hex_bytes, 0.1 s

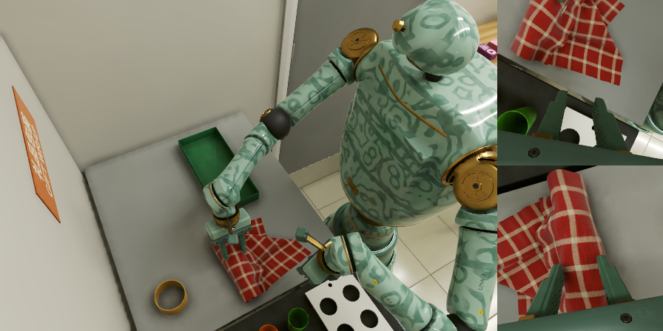R -29 954 441, 13 95 -28, -89 -1 -45, 42. L 157 879 369, -25 93 28, 73 0 69, 32. Base. Camera 1026, 1 79 61, 100 -1 0

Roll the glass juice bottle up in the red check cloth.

7EB7B478C7E37EC88B9F3800800800800800800B5E800800800
